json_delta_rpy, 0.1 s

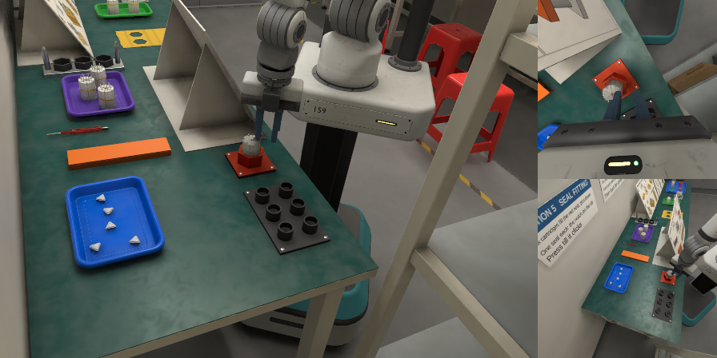R 355 -133 80, 1 -2 -100, -11 99 -2, 21. Camera 1114 -19 579, -77 -10 -62, -20 97 10

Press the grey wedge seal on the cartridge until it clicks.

{"arm": {"position": {"x": 0.1, "y": -0.3, "z": 5.1}}}
